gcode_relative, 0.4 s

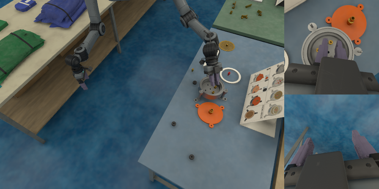R 483 -325 30, 8 11 -99, -99 -9 -9, 94. L 610 528 131, 58 22 -79, 32 -95 -3, 20. Base. Camera 1257 115 1041, -54 -3 -84, 2 100 -5

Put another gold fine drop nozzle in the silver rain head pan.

T2 G91 G1 X-79.1 Y-30.7 Z12.6 A1.4 B-2.3 C-0.2 S28.3
